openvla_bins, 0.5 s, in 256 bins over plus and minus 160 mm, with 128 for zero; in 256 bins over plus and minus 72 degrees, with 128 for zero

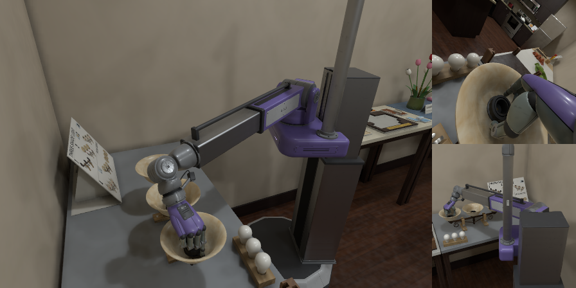R -62 282 742, -1 89 45, 68 34 -65, 35, tips 15 10 122, 15 85 123, 6 36 86, -9 31 78, -18 32 70. Base. Camera 726, 1 -90 -44

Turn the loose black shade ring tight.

128 128 128 128 138 133 35 128 135 128 129 121 128 128 128 128 128 128 128 128 128 128 128 128 128
